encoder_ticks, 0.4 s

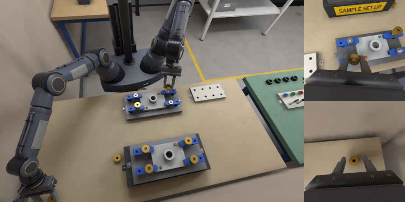R joints 30 54 -1 42 -3 45 -26, 682 -551 44, 51 -8 -85, -15 -99 0, 54. L joints -20 -9 -2 142 -36 25 19, 337 145 126, 48 -21 -85, -40 -92 0, 33. Torso joints 513. Base. Camera 769 -155 833, -45 21 -87, 34 94 6
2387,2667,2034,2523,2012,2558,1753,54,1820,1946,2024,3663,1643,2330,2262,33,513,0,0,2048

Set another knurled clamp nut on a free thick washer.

2386,2667,2034,2524,2012,2558,1754,54,1821,1947,2019,3663,1645,2327,2255,0,513,0,0,2048
